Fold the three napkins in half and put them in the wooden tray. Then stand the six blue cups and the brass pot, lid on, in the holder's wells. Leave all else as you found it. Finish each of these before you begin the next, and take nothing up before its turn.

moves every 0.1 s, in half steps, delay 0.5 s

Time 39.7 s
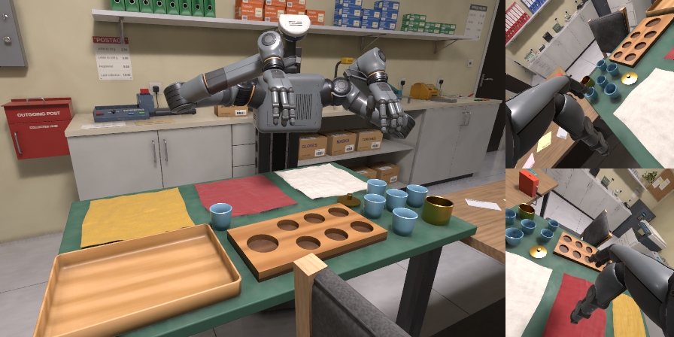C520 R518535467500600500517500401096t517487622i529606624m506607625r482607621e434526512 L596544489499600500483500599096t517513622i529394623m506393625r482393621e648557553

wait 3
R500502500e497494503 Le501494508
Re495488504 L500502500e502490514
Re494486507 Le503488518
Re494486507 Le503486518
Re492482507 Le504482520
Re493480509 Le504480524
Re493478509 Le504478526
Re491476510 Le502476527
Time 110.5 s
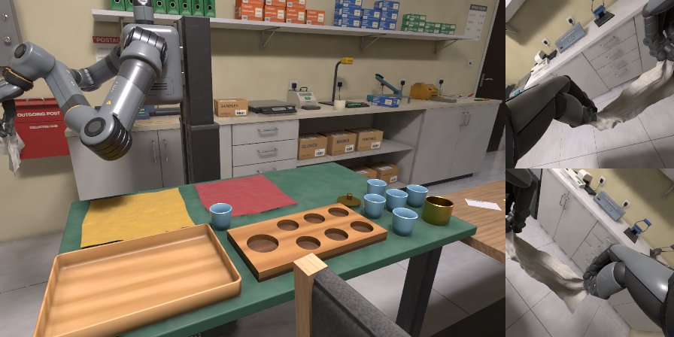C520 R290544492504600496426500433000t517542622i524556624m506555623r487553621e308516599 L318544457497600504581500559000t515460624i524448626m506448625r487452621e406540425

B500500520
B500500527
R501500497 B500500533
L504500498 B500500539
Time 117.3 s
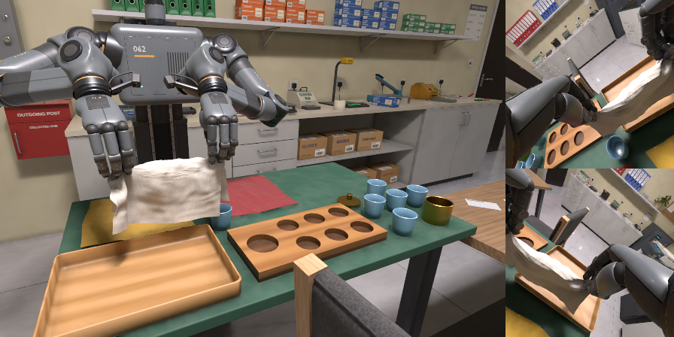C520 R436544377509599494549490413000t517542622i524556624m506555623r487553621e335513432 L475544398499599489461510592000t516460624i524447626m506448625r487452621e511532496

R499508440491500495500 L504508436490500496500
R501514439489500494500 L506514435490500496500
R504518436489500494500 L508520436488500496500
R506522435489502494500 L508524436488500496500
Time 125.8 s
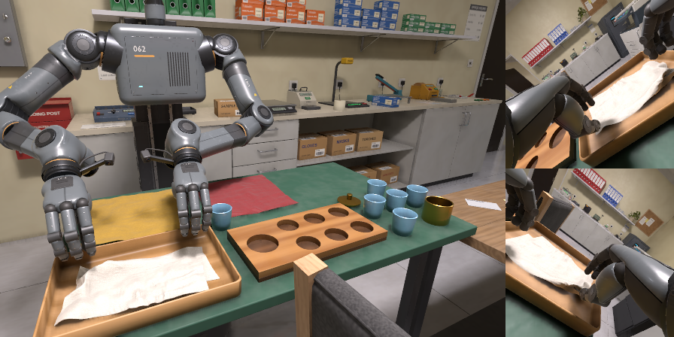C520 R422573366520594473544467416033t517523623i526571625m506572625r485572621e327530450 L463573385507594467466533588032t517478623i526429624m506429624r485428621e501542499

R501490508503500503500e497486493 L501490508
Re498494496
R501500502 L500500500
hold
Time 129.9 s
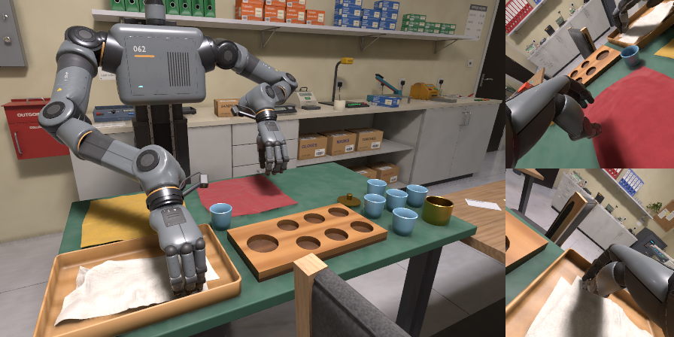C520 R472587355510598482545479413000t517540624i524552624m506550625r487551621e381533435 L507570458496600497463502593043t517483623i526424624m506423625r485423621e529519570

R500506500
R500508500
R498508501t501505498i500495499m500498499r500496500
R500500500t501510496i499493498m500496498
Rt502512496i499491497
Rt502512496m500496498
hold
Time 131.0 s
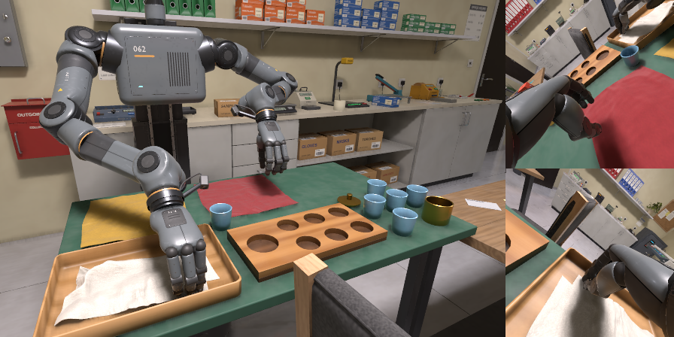C520 R472588355510598482545479413000t516541623i524551625m506550624r487548621e381533435 L507570458496600497463502593043t517483623i526424624m506423625r485423621e529519570

R505500507
R507502508
R507502508
R507502508
R507502508
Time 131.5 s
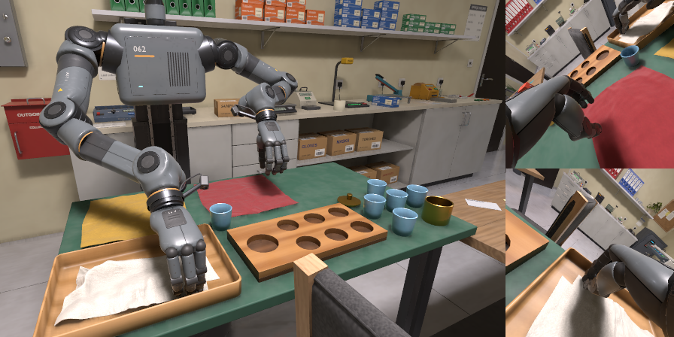C520 R472588355510598482545479413000t516542623i524551625m506550624r487548621e381533435 L507570458496600497463502593043t517483623i526424624m506423625r485423621e529519570

R507502508
R509502507
R509502507
R510502509
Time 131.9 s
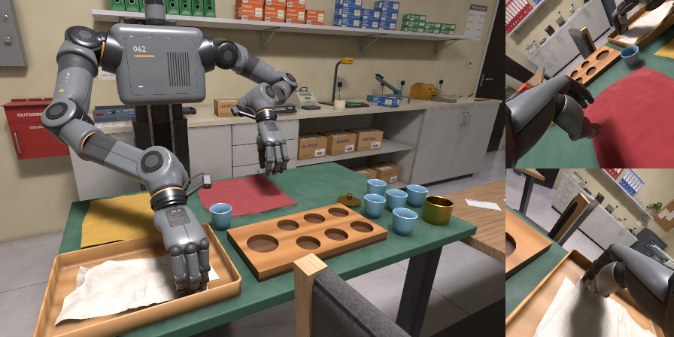C520 R473588357511598482545479413000t516542623i524551625m506550624r487548621e382533435 L507570458496600497463502593043t517483623i526424624m506423625r485423621e529519570

R508502510
R507502508
hold
hold
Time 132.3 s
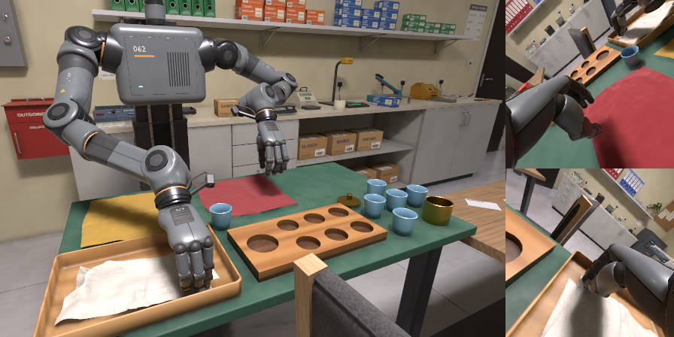C520 R475588358510598482545479413000t516542623i524551625m506550624r487548621e383534436 L507570458496600497463502593043t517483623i526424624m506423625r485423621e529519570

hold
hold
hold
hold
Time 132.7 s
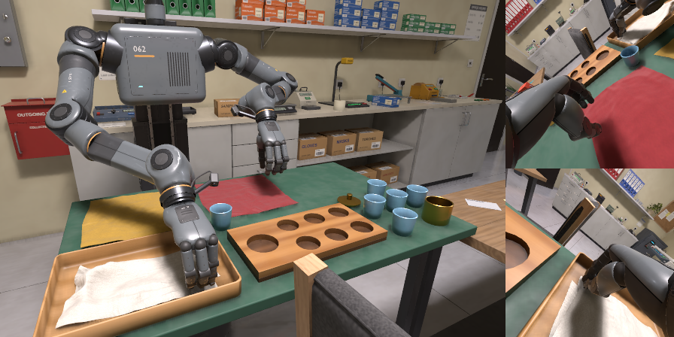C520 R477588360510598482545479413000t516542623i524551625m506550624r487548621e384534436 L507570458496600497463502593043t517483623i526424624m506423625r485423621e529519570

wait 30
R500482500 Lt500499500m500501500r500501500
R499460503t502506497i500496498m500500499r500504500
R496442506t501496500i501506500m500508501r499511501
R495434513501500502500t501498500i500503499m500504500r499506500
R493444520t500492501i501509500m500508500r499509500
R496458532t500488501i501512500m500511500r499510500
R497468551503500501500t500483500i501516500m500515500r499515500
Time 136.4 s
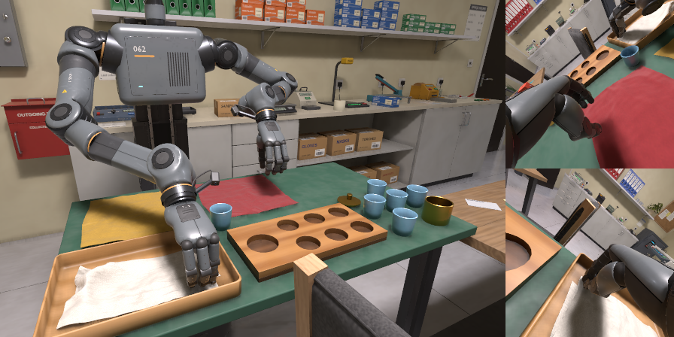C520 R477585360510598482545479413000t516542623i524551625m506550624r487548621e383534435 L507570458496600497463502593043t517483623i526424624m506423624r485423621e529519570

R500472569504500500500t500483500i502516500m500517500r498517500e478508505
R499476582504500500500m500512500e480512508
R500480595505500502500e484518513
R501484603507500501500e490522517
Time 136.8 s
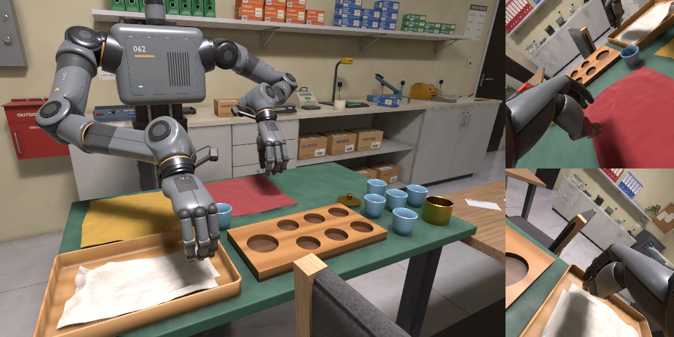C520 R476573364510598482545479413004t517537623i524557624m506557624r487557621e378533434 L507570458496600497463502593042t517482623i526424624m506424624r485423621e529519570

R502488605507500501500e495522519
R500492601508500503500
R499496598508500503500
R498500596508500503500 L501500502
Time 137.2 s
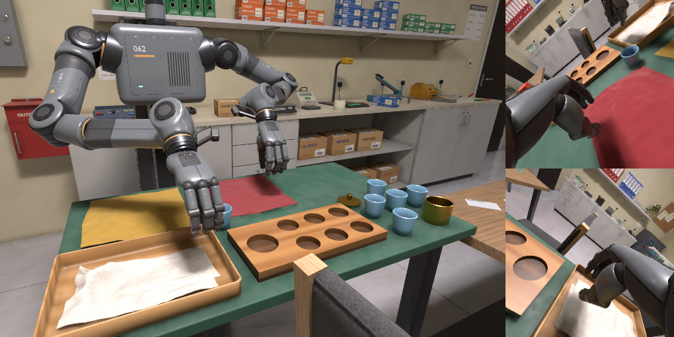C520 R475567380510598484545482413039t517519623i526575624m506575624r485575621e373536436 L507570458496600497463502593042t517482623i526424624m506424624r485423621e529519570

R499502591508500503500 L503502503
R497510592510498503500e505518522 L506502504
R495512593510498503500e503518523 L507504508
R493516589510500503500e506520526 L508506510
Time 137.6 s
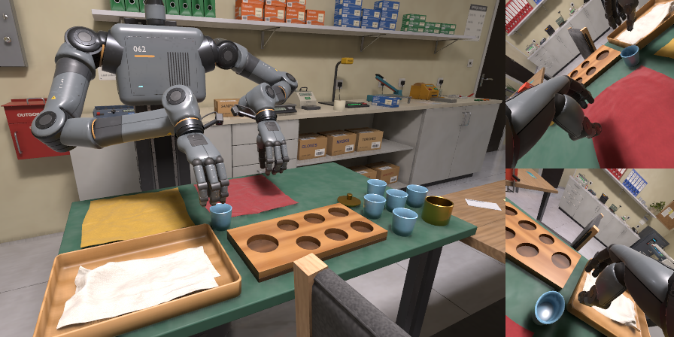C520 R475564402509599489545486412042t516518623i526576624m506576624r485576621e372541441 L507570458496600497463502593042t517482623i526424624m506424624r485423621e529519570

R493520583508500503500 L509508511
R489526574506500504500 L509510511
R486530562 L507516512
R487546547 L502530516
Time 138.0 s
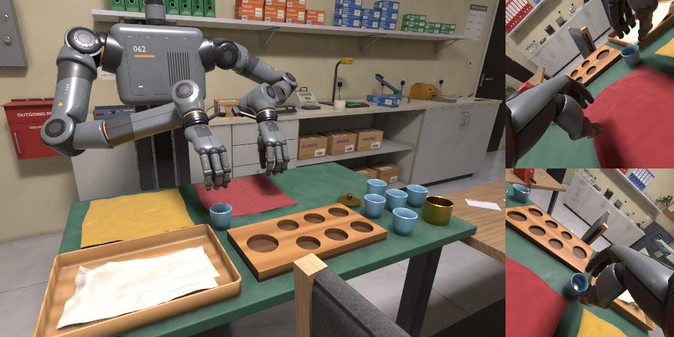C520 R475565423507600495546492411042t516518623i526576624m506576624r485576621e373546446 L508570459496600496463502593042t517482623i526424624m506424624r485423621e529518571

R488558535 L498544520
R490556523e479508513 L496546521
R493544516e485502506 L497536519
R497526508 L499520509
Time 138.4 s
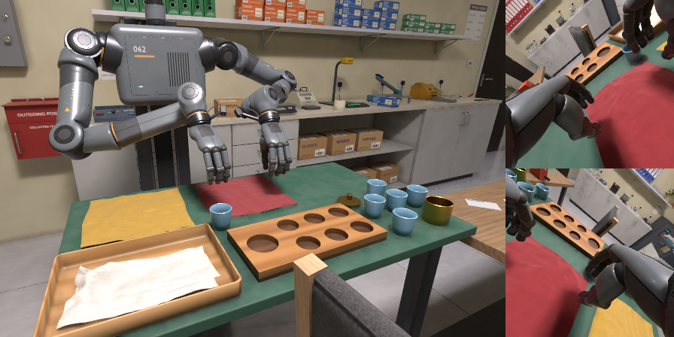C520 R472570441505600500545498411042t516518623i526576624m506576624r485576621e372550452 L510572462496600497463502593042t517482623i526424624m506424624r485423621e528517574

L499508503
hold
hold
hold
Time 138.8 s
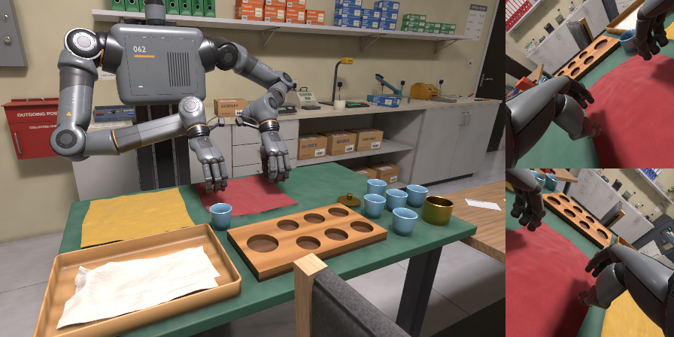C520 R470581448505600500546498411042t516518623i526576624m506576624r485576621e368552456 L510581466496600496463502593042t517482623i526424624m506424624r485423621e524519578

R498478494t500494500i501506500m500505500r500505500
R495458487t500491500i501509500m500509500r499509500
R492446480
R489442472
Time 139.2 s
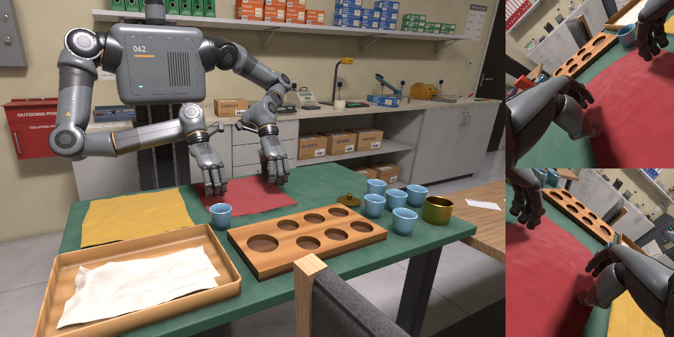C520 R470583449505600500546498411042t516518623i526576624m506576624r485576621e368552456 L510583467496600496463502593042t517482623i526424624m506424624r485423621e524520578

R483454459
R477470449497500499500
R469480441495500498500e463482478
R461484432493500499500e454480478
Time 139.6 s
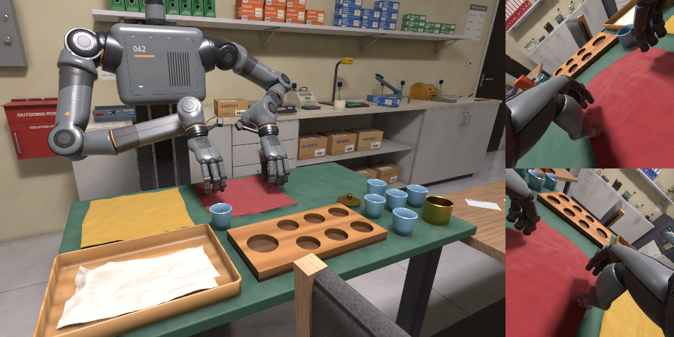C520 R469576446505600500546498411056t516511624i527583624m506583624r484584621e368551455 L510583467496600496463502593042t517482623i526424624m506424624r485423621e524520578

R458486424492500497500e447480483
R456488419490502496500e443478487
R454488413488502496500
R453492411487502495500
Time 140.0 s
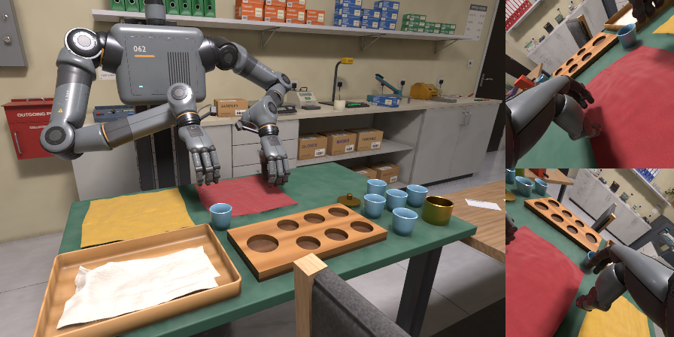C520 R464568435506600498545496411059t516509623i527584624m506585624r484585621e364548450 L510583467496600496463502593042t517482623i526424624m506424624r485423621e524520578

R452494409487500495500
R452494409487500495500
R457496410487502495500e456474494
R462498412487502495500e465476495
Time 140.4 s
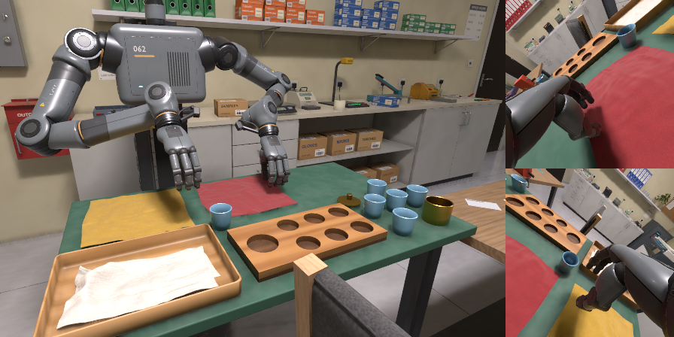C520 R454565417508599491545488411059t516509623i527584624m506585624r484585621e352543447 L510583467496600496463502593042t517482623i526424624m506424624r485423621e524520578

R469498413487502495500e477480496
R471502414487502495500e485484495
R474504411485502495500
R475506408485504495500
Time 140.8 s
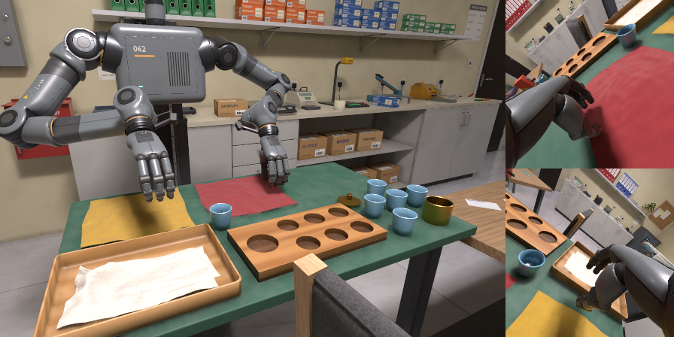C520 R444564397512598482544478413059t516509623i527584624m506585624r484585621e340538446 L510583467496600496463502593042t517482623i526424624m506424624r485423621e524520578

R479508407484504493500
R482512408484502493500
R484514409486502493500
R486516413486504493500e528506489
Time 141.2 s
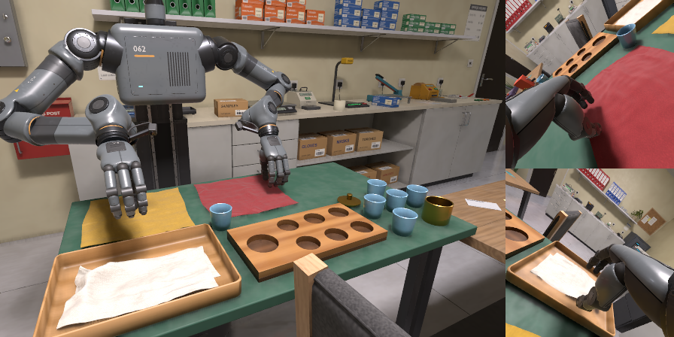C520 R438564377515595472542468415059t516509623i527584624m506585624r484585621e337534445 L510583467496600496463502593042t517482623i526424624m506424624r485423621e524520578

R490520418487504495500
R494522422487502495500
R499532434490502496500
R500540448492500497500
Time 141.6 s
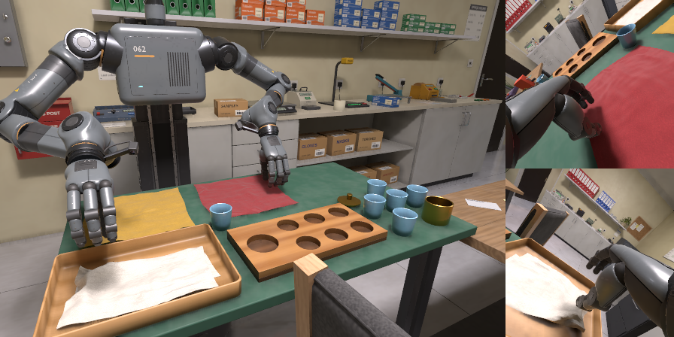C520 R434566356519590462539457418059t516509623i527584624m506585624r484585621e340535444 L510583467496600496463502593042t517482623i526424624m506424624r485423621e524520578

R503542464492500497500
R504538477
R502526488
hold
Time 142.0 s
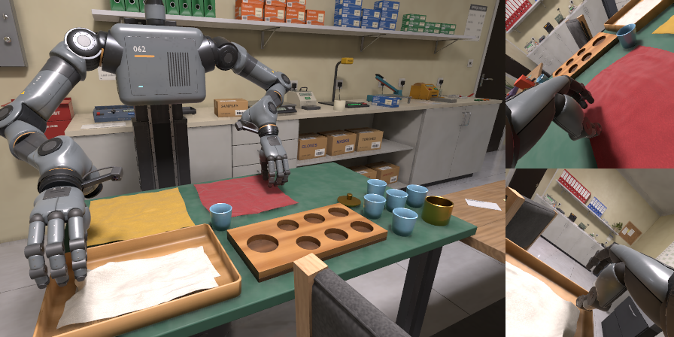C520 R432572338521586454536449422059t516509623i527584624m506585624r484585621e349537441 L510583467496600496463502593042t517482623i526424624m506424624r485423621e524520578

R501500502
hold
hold
hold
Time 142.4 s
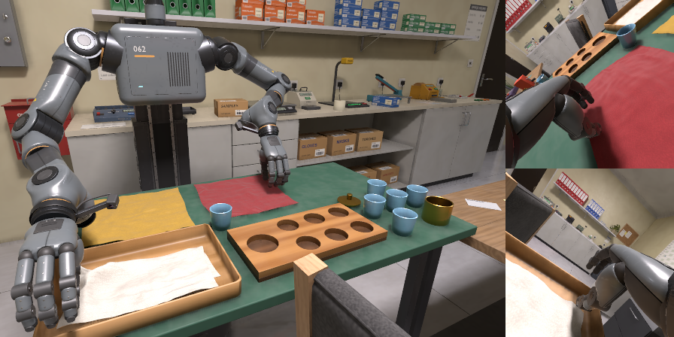C520 R432580332522584451535446423059t516509623i527584624m506585624r484585621e358541443 L510583467496600497463502593042t517482623i526424624m506424624r485423621e524520578

R499508503
R497516508
R498512505
hold
hold
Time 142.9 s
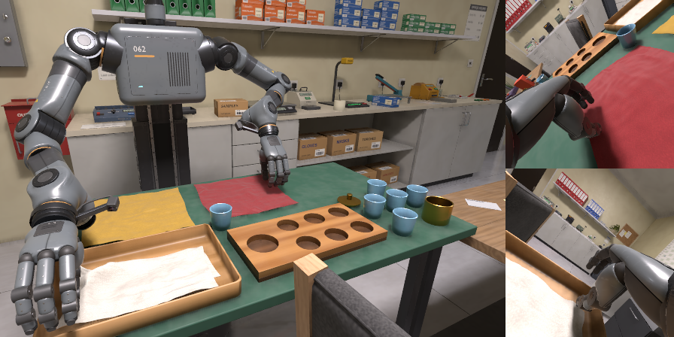C520 R432580333522584451535446423059t516509623i527584624m506585624r484585621e358541443 L510583467496600496463502593042t517482623i526424624m506424624r485423621e524520578

hold
hold
hold
R500502500
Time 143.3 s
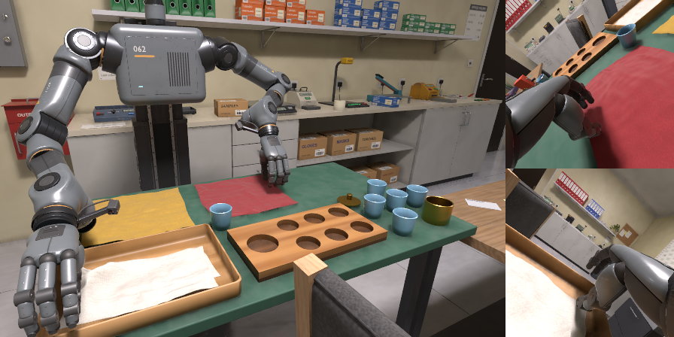C520 R432582333522584451535446423059t516509623i527584624m506585624r484585621e358543444 L510583467496600496463502593042t517482623i526424624m506424624r485423621e524520578

R500504500
R498508501
R498510501
R498510501
R500500500
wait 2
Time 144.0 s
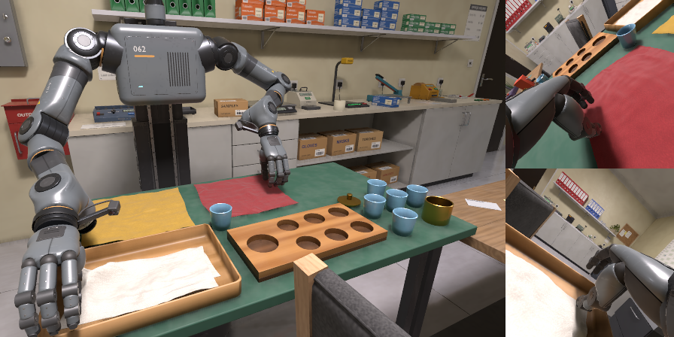C520 R432582333522584451535446423059t516509623i527584624m506585624r484585621e359543445 L510583467496600496463502593042t517482623i526424624m506424624r485423621e524520578

hold
hold
hold
hold
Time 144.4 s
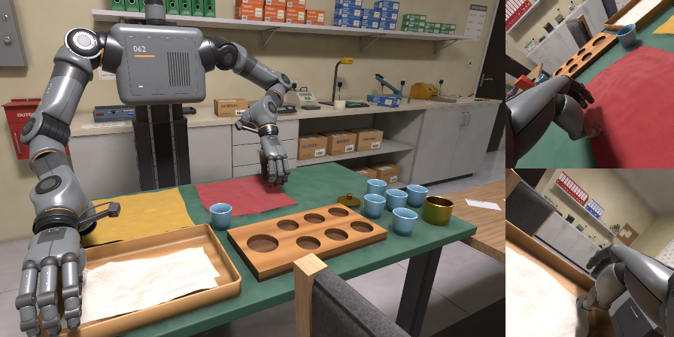C520 R432583334522584451535446423059t516509623i527584624m506585624r484585621e359543445 L510583467496600496463502593042t517482623i526424624m506424624r485423621e524520578

R499500503t501499500
R496502506
R497502508
R497502508
R499502507
R499502507t500497500
